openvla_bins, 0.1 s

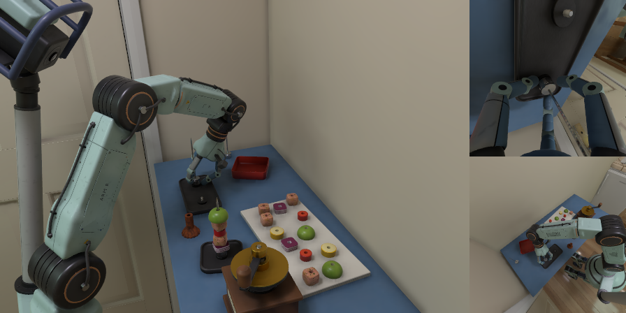R -117 65 1181, -40 81 42, -91 -38 -14, 35, tips 0 -26 147, 22 13 146, -22 13 147. Base. Camera 605, -5 -90 -44

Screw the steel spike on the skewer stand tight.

128 127 128 126 91 110 64 128 128 128 128 128 128 128 128 128 128 128 128
